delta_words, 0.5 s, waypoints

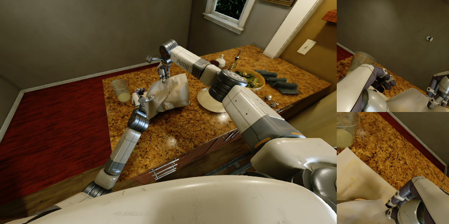R -33 465 602, 10 97 -22, -41 25 88, 0, tips 15 43 124, 23 51 126, 4 48 127, -13 47 121, -28 49 109. L -118 451 474, 49 31 82, 83 14 -55, 56, tips 15 -11 124, 21 -82 125, 4 -82 125, -12 -83 122, -26 -81 111. Base. Head -9 53. Camera 1596, 0 80 60, 100 0 0

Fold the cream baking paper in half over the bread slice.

R near 1 open 1t502517493i498489496m501494497r500500500l500500500 L up 1 near 1 tipaway 0 open 1t500500500i500500500m500500500r500500500l499497498 B500500500 E499500
